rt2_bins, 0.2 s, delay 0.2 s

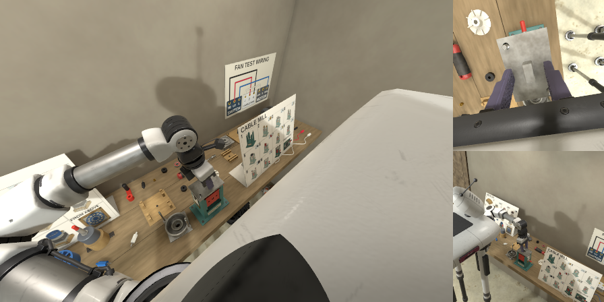R 503 -199 182, 0 -20 -98, -100 -1 1, 44. Base. Camera 232 -54 607, 54 -48 -69, -66 -75 0

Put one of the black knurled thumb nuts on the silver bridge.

0 159 137 128 134 132 154 152 128 128 128
